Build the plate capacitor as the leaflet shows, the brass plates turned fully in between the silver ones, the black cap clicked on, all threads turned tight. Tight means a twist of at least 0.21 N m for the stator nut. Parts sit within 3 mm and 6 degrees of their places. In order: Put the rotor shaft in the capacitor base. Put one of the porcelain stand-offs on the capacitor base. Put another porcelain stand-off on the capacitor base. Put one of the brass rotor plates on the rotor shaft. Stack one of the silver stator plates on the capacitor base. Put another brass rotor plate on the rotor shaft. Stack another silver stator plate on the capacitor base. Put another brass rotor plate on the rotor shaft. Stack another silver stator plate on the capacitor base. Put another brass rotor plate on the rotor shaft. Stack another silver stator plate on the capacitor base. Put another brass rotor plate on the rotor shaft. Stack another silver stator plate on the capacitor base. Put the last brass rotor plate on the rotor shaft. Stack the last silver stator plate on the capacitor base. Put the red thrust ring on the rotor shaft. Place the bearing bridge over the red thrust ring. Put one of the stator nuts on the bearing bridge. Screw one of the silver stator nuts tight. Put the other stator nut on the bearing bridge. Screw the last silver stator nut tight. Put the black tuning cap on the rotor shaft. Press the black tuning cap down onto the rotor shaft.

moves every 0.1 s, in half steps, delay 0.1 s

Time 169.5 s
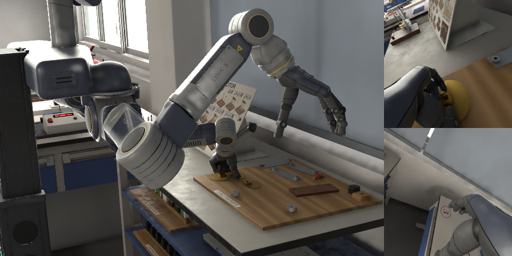C514 R551578533500600500599500514096t515488623i521606624m504606625r487607622l472604602e475576496 L525665723528595512538501408018t517477606i517429608m507457574r490460566l479461559e444629699

L495500502
hold
hold
Lt500496500i501504500
Lt500495500i501505500
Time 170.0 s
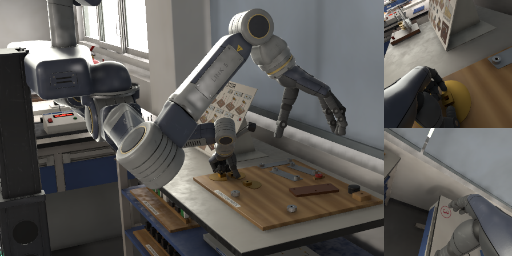C514 R551578533500600500599500514096t515488623i521606624m504606625r487607622l472604602e475576496 L525665724528595512538500408018t517477607i517430608m507457574r490460566l479461559e443629699

Li500505500
Lt500497500i500505500
Li500505500
Lt500498500i501505500
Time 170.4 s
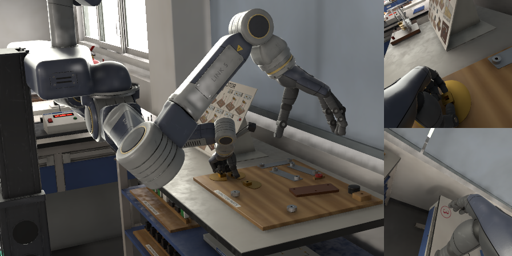C514 R551578533500600500599500514096t515488623i521606624m504606625r487607622l472604602e475576496 L525665724528595512538500408010t518472607i518436608m507457574r490460566l479461559e443629699

Lt499501499i500501499
Lt500498498i501503498m500500499r500499499l500499499
Lt500494498i501506497m500500497r500500497l500500497
Lt501496499i501504498l501500497
Lt500499500i500502499m500500497r500500497l501500497
Lm500500497r500500497l501499498
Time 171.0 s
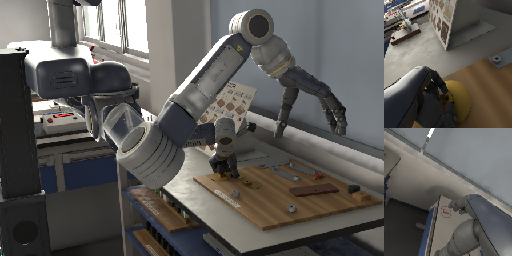C514 R551578533500600500599500514096t515488623i521606624m504606625r487607622l472604602e475576496 L525665724528595512538501408009t518471606i518438608m507456571r490460563l479461556e443629699

Li500503499m500500497r500500497l500500498
Lm500500497r500499497l500499498
hold
Lm500499498
hold
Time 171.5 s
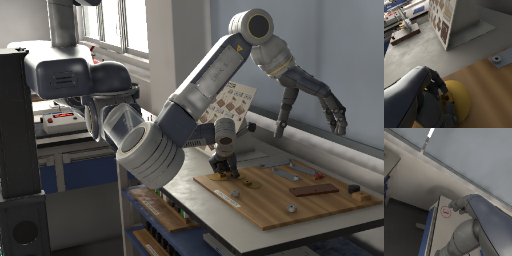C514 R551578533500600500599500514096t515488623i521606624m504606625r487607622l472604602e475576496 L525665724528595512538501408009t518471606i518437608m507456566r490459559l479460553e443629699

Lr499499499
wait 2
L499470502
L495440507
L479426528t500497499i501505498e496482529
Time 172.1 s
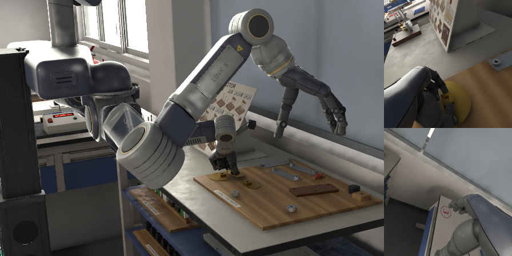C514 R551578533500600500599500514096t515488623i521606624m504606625r487607622l472604602e475576496 L525660724528595512538501408009t518471606i518437608m507455566r490459558l479459553e444629699

L460428552m500500499l500499499
L445440572t500496498i501506498r500499499
L439454580500498500500t500495498i501507497m500500498r500499498l500499499
L436464583i501508497l500500499
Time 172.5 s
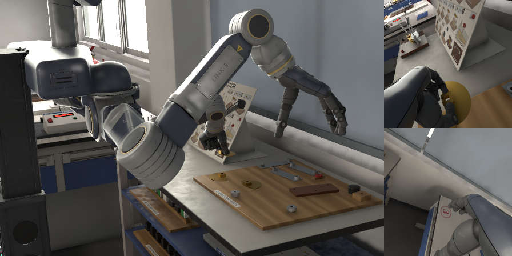C514 R551578533500600500599500514096t515488623i521606624m504606625r487607622l472604602e475576496 L516647736528595512538501408009t518470607i518438608m507455565r490458558l478459552e440627706

L437468584500498500500t501494497i502508496l500500499e456494531
L437470584t501493497i502509496m500500499r500499499e456492531
L435470585e458492527
L435472585500498500500e459490524
